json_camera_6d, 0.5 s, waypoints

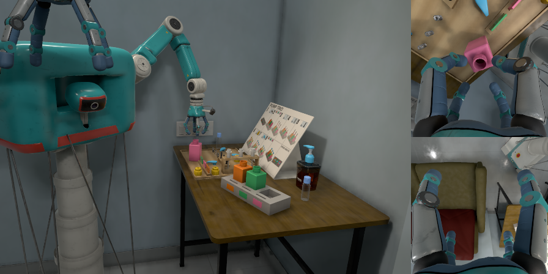R -193 -105 396, -3 97 26, 54 -20 82, 126, tips 0 -73 123, 72 0 123, 0 72 123, -72 0 123. L -44 -24 1363, -3 97 26, 21 26 -94, 51, tips 0 32 123, 32 0 123, 0 -32 123, -32 0 123. Base. Camera 1222, 3 -97 -26
{"right": {"position": [-0.193, -0.105, 0.396], "rotation": [-0.844, -0.164, 0.511, 0.536, -0.199, 0.821], "gripper": 0.126, "thumb": [0.000, -0.073, 0.123], "index": [0.072, 0.000, 0.123], "middle": [0.000, 0.072, 0.123], "ring": [-0.072, 0.000, 0.123]}, "left": {"position": [-0.044, -0.024, 1.363], "rotation": [0.978, -0.030, 0.209, 0.209, 0.257, -0.944], "gripper": 0.051, "thumb": [0.000, 0.032, 0.123], "index": [0.032, 0.000, 0.123], "middle": [0.000, -0.032, 0.123], "ring": [-0.032, 0.000, 0.123]}, "base": [0.000, 0.000, 0.000]}

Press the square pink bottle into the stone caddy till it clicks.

{"right": {"position": [-0.193, -0.105, 0.396], "rotation": [-0.844, -0.164, 0.511, 0.536, -0.199, 0.821], "gripper": 0.126, "thumb": [0.000, -0.073, 0.123], "index": [0.072, 0.000, 0.123], "middle": [0.000, 0.072, 0.123], "ring": [-0.072, 0.000, 0.123]}, "left": {"position": [-0.045, -0.001, 1.368], "rotation": [0.977, -0.029, 0.209, 0.210, 0.257, -0.943], "gripper": 0.039, "thumb": [0.000, 0.025, 0.123], "index": [0.027, 0.000, 0.123], "middle": [0.000, -0.025, 0.123], "ring": [-0.025, 0.000, 0.123]}, "base": [0.000, 0.000, 0.000]}
